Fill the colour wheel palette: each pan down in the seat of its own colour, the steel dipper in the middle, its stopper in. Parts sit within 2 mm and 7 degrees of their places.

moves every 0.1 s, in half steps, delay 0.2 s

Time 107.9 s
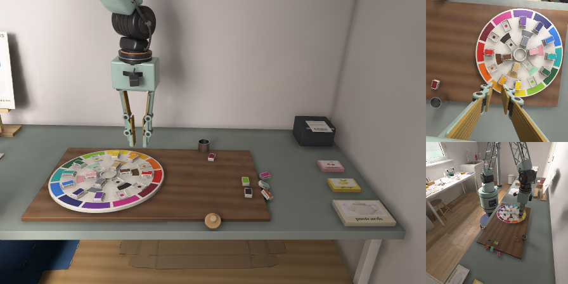C527 R449619489499600500400499502026e410445425

R602502510500508497500
R603502512501508496500
R602502510501508496500
R596500510500508494500
R589502511500508494500
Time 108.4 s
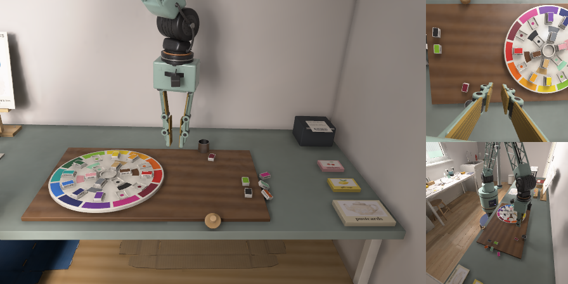C527 R480620492498600500401498511026e425454427

R575504508501508496500
R559508507501508496500
R540514504500506497500
R524518505
R514522503501502496500
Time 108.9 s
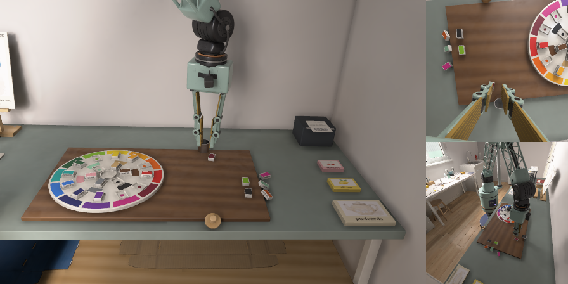C527 R502620494498600500402499519026e437463429

R506520500
R501514499
R500508500
R499504501
R500502500
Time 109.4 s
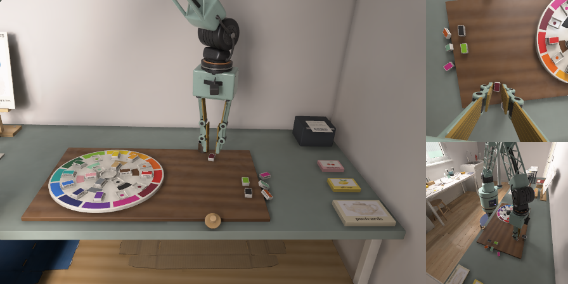C527 R505625494500600500402500521026e440466430

hold
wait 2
R499512501
R497522503
R500526503
R500518500
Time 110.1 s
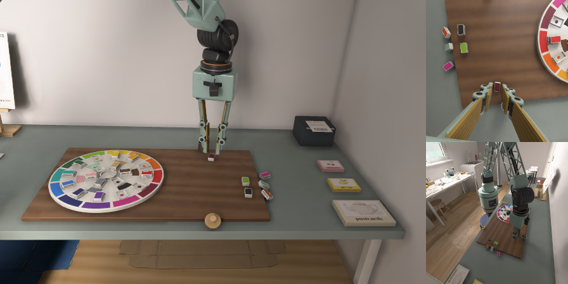C527 R505627495500600500402500521026e440467431

R500512500
R500506500
R500502500
R500502500500500500488
hold
